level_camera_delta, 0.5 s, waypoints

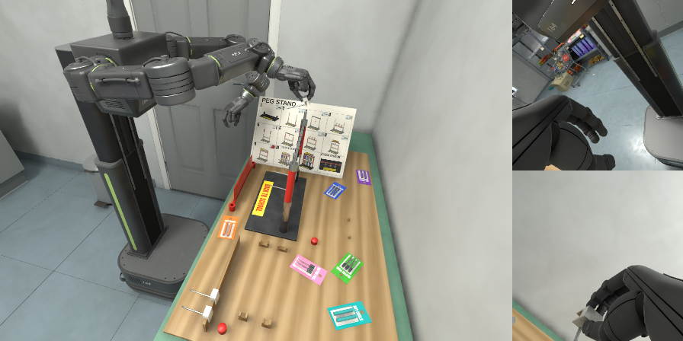R 166 299 784, 45 89 -12, 86 -46 -23, 10, tips 12 28 104, 20 50 105, 5 50 105, -8 35 47, -18 35 43. L -82 494 966, -8 100 -5, 87 9 49, 21, tips 12 -23 105, 20 -57 106, 5 -57 105, -8 -34 55, -18 -33 50. Base. Camera 706, 2 60 80, 100 -4 0

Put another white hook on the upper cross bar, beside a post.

R494575509500500501490t502516495i499491497m500492497r500499501l500500500 L500500500500500500499t500500500i500500500m500501500r500500500l500500500 B500500500
